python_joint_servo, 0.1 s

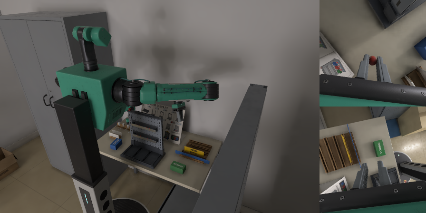R joints 85 55 -109 111 83 -93 -28, 458 -345 351, -27 -30 -91, -96 11 25, 22. L joints 31 23 -59 72 56 -76 -98, 516 130 76, -18 -20 -96, -72 70 -1, 17. Torso joints 923. Base. Camera -706 -856 1149, 76 44 -48, 49 -87 -4
right.servo_j([1.486, 0.961, -1.904, 1.940, 1.448, -1.623, -0.491])
right.gripper.move(0.022)
left.servo_j([0.546, 0.409, -1.028, 1.264, 0.978, -1.318, -1.707])
left.gripper.move(0.017)
torso.move(0.923)
base.move(0.000, 0.000, 0.000)

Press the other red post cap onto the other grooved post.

left.servo_j([0.572, 0.417, -0.998, 1.356, 1.012, -1.388, -1.635])
left.gripper.move(0.000)
